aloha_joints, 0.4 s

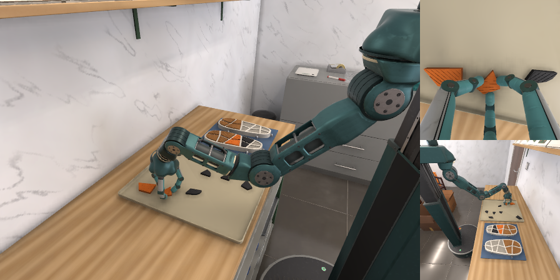R joints 0 38 76 -20 -80 -151, 634 -37 19, 1 1 -100, -85 53 -1, 29, tips 0 -22 152, 20 11 152, -20 11 152. Torso joints 601. Base. Camera 416 602 622, 9 -85 -51, -99 -11 1
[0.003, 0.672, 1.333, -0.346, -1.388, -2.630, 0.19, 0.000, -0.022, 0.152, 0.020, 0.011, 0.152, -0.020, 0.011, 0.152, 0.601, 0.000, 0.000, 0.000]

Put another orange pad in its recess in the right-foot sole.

[0.060, 0.699, 1.391, -0.287, -1.489, -2.563, 0.10, 0.000, -0.015, 0.150, 0.012, 0.007, 0.148, -0.011, 0.007, 0.149, 0.601, 0.000, 0.000, 0.000]
